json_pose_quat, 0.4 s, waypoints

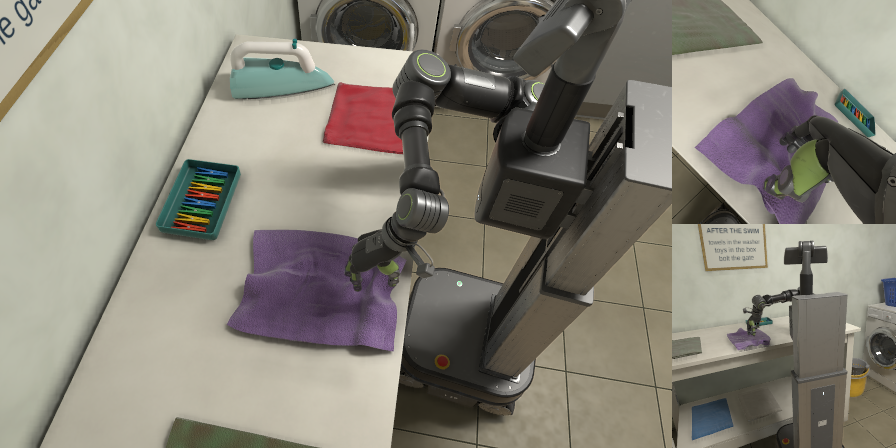R 280 270 697, -21 5 -98, 95 24 -19, 50, tips 16 17 114, 26 83 114, 6 83 114, -12 46 64, -26 44 58. Camera 191 685 1560, 20 -51 -84, -95 -32 -3
{"arm": {"position": [0.280, 0.270, 0.697], "rotation": [0.100, -0.613, -0.782, 0.046], "gripper": 0.050, "thumb": [0.016, 0.017, 0.114], "index": [0.026, 0.083, 0.114], "middle": [0.006, 0.083, 0.114], "ring": [-0.012, 0.046, 0.064], "little": [-0.026, 0.044, 0.058]}}

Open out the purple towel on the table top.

{"arm": {"position": [0.271, 0.296, 0.758], "rotation": [0.148, -0.485, -0.855, 0.108], "thumb": [0.016, 0.016, 0.114], "index": [0.025, 0.083, 0.114]}}
